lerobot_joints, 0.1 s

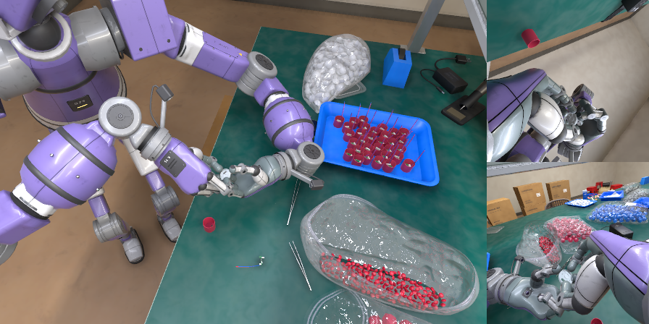R joints 109 9 -78 119 29 -83 120, 455 194 931, 8 66 -75, 100 -6 5, 10, tips 18 28 107, 18 62 108, 6 44 66, -10 42 59. L joints 56 56 -30 85 160 -86 85, 454 198 931, -6 -67 74, 13 74 67, 21, tips 15 -25 124, 24 -59 126, 6 -63 125, -10 -40 66. Torso joints 304. Camera 777 36 1453, -51 32 -80, 52 85 1
{"right_j1.pos": 108.6, "right_j2.pos": 9.3, "right_j3.pos": -78.4, "right_j4.pos": 119.1, "right_j5.pos": 29.0, "right_j6.pos": -82.9, "right_j7.pos": 119.6, "right_grip.pos": 10, "right_thumb_x.pos": 18.1, "right_thumb_y.pos": 28.4, "right_thumb_z.pos": 107.2, "right_index_x.pos": 18.5, "right_index_y.pos": 62.4, "right_index_z.pos": 107.8, "right_middle_x.pos": 6.3, "right_middle_y.pos": 43.7, "right_middle_z.pos": 66.4, "right_ring_x.pos": -10.1, "right_ring_y.pos": 42.3, "right_ring_z.pos": 58.7, "left_j1.pos": 56.1, "left_j2.pos": 55.6, "left_j3.pos": -30.3, "left_j4.pos": 84.7, "left_j5.pos": 160.4, "left_j6.pos": -86.3, "left_j7.pos": 85.0, "left_grip.pos": 22, "left_thumb_x.pos": 15.3, "left_thumb_y.pos": -25.2, "left_thumb_z.pos": 124.4, "left_index_x.pos": 24.1, "left_index_y.pos": -59.4, "left_index_z.pos": 125.9, "left_middle_x.pos": 6.4, "left_middle_y.pos": -63.3, "left_middle_z.pos": 125.3, "left_ring_x.pos": -9.9, "left_ring_y.pos": -40.2, "left_ring_z.pos": 66.4, "t1.pos": 304.1}

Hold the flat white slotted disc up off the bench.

{"right_j1.pos": 108.5, "right_j2.pos": 9.4, "right_j3.pos": -78.4, "right_j4.pos": 119.1, "right_j5.pos": 29.0, "right_j6.pos": -82.9, "right_j7.pos": 119.6, "right_grip.pos": 6, "right_thumb_x.pos": 17.6, "right_thumb_y.pos": 30.5, "right_thumb_z.pos": 105.0, "right_index_x.pos": 19.1, "right_index_y.pos": 58.0, "right_index_z.pos": 105.7, "right_middle_x.pos": 6.3, "right_middle_y.pos": 43.7, "right_middle_z.pos": 66.3, "right_ring_x.pos": -10.1, "right_ring_y.pos": 42.4, "right_ring_z.pos": 58.6, "left_j1.pos": 56.1, "left_j2.pos": 55.5, "left_j3.pos": -30.3, "left_j4.pos": 84.7, "left_j5.pos": 160.4, "left_j6.pos": -86.4, "left_j7.pos": 85.0, "left_grip.pos": 4, "left_thumb_x.pos": 15.3, "left_thumb_y.pos": -36.2, "left_thumb_z.pos": 122.5, "left_index_x.pos": 23.1, "left_index_y.pos": -56.4, "left_index_z.pos": 123.9, "left_middle_x.pos": 6.4, "left_middle_y.pos": -57.3, "left_middle_z.pos": 123.3, "left_ring_x.pos": -9.9, "left_ring_y.pos": -40.2, "left_ring_z.pos": 63.4, "t1.pos": 304.1}
